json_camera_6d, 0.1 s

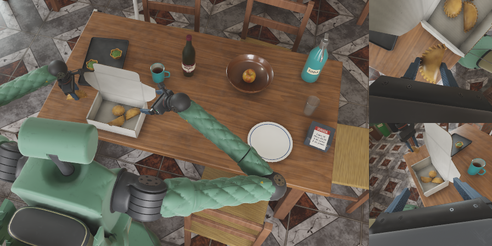R -154 -98 1786, -66 -8 75, 55 -72 41, 110. L -550 -151 1997, 17 46 87, 15 86 -49, 50. Base. Camera 1809, 0 -50 -87
{"right": {"position": [-0.154, -0.098, 1.786], "rotation": [-0.512, -0.687, -0.516, 0.555, -0.723, 0.412], "gripper": 0.110}, "left": {"position": [-0.550, -0.151, 1.997], "rotation": [0.974, -0.214, -0.079, 0.149, 0.860, -0.489], "gripper": 0.050}, "base": [0.000, 0.000, 0.000]}

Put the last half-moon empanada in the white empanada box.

{"right": {"position": [-0.153, -0.098, 1.786], "rotation": [-0.512, -0.686, -0.517, 0.555, -0.723, 0.411], "gripper": 0.110}, "left": {"position": [-0.491, -0.121, 2.000], "rotation": [0.970, -0.235, -0.062, 0.175, 0.851, -0.495], "gripper": 0.048}, "base": [0.000, 0.000, 0.001]}
